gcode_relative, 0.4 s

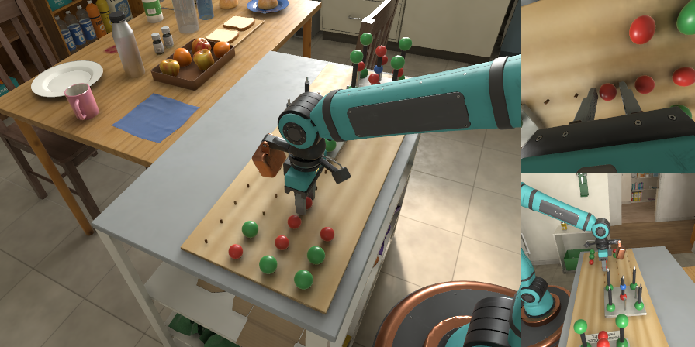R 520 -40 27, 0 0 -100, 0 100 0, 40. Camera 288 502 689, 39 -61 -69, -88 -47 -7

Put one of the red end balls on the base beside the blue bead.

G91 G1 X0.1 Y-0.1 Z2.7 A0.0 B0.2 C0.0 S17.7
